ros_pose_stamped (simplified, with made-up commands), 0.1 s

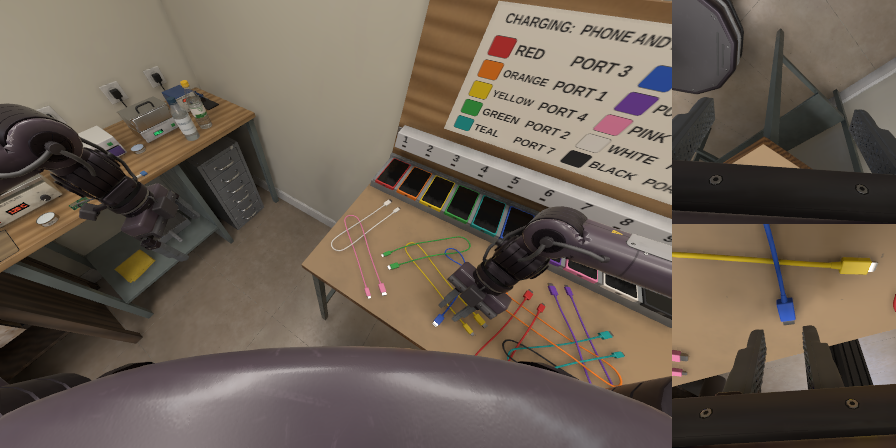R 268 -284 61, -23 31 -92, -80 -60 -1, 29. L 415 359 178, 3 -25 -97, 99 12 0, 110. Base. Head 0 55. Camera 126 0 638, 57 0 -82, 0 -100 0
right_pose: {position: {x: 0.2685, y: -0.2844, z: 0.0605}, orientation: {x: -0.877, y: 0.437, z: 0.176, w: 0.091}}
right_gripper: {position: 0.0293}
left_pose: {position: {x: 0.4153, y: 0.3587, z: 0.1779}, orientation: {x: 0.656, y: 0.744, z: -0.083, w: 0.094}}
left_gripper: {position: 0.1100}
base: {forward: 0.0000, left: 0.0000, turn_left: 0.000}
head: {pan: -0.002, tilt: 0.961}

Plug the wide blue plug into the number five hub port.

right_pose: {position: {x: 0.2628, y: -0.2840, z: 0.0591}, orientation: {x: -0.894, y: 0.403, z: 0.180, w: 0.083}}
right_gripper: {position: 0.0291}
left_pose: {position: {x: 0.4152, y: 0.3587, z: 0.1780}, orientation: {x: 0.656, y: 0.744, z: -0.083, w: 0.094}}
